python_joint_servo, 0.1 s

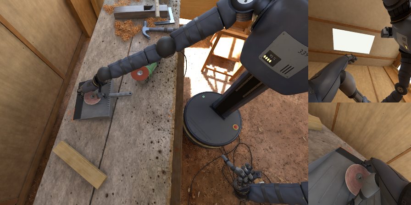R joints 50 26 -10 30 9 -40 29, 713 -525 21, 13 -1 -99, 78 -62 11, 96, tips 15 -20 118, 21 111 122, 4 114 121, -13 115 117, -28 110 98. L joints 40 40 -90 63 34 108 45, 418 161 166, -4 -96 26, -9 -26 -96, 96, tips 15 26 115, 21 -120 116, 4 -120 117, -12 -120 113, -28 -117 93. Torso joints 721. Camera 659 -17 793, -23 -31 -92, -77 63 -1
right.servo_j([0.877, 0.458, -0.168, 0.515, 0.149, -0.702, 0.513])
right.gripper.move(0.096)
right.move_thumb(0.015, -0.020, 0.118)
right.move_index(0.021, 0.111, 0.122)
right.move_middle(0.004, 0.114, 0.121)
right.move_ring(-0.013, 0.115, 0.117)
right.move_little(-0.028, 0.110, 0.098)
left.servo_j([0.707, 0.698, -1.579, 1.093, 0.587, 1.884, 0.779])
left.gripper.move(0.096)
left.move_thumb(0.015, 0.026, 0.115)
left.move_index(0.021, -0.120, 0.116)
left.move_middle(0.004, -0.120, 0.117)
left.move_ring(-0.012, -0.120, 0.113)
left.move_little(-0.028, -0.117, 0.093)
torso.move(0.721)

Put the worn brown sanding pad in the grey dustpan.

right.servo_j([0.858, 0.472, -0.161, 0.596, 0.155, -0.764, 0.515])
right.move_thumb(0.015, -0.021, 0.118)
right.move_index(0.021, 0.115, 0.119)
right.move_middle(0.005, 0.114, 0.121)
right.move_ring(-0.013, 0.114, 0.117)
right.move_little(-0.028, 0.112, 0.096)
left.servo_j([0.707, 0.698, -1.579, 1.094, 0.586, 1.884, 0.778])
left.move_thumb(0.015, 0.025, 0.115)
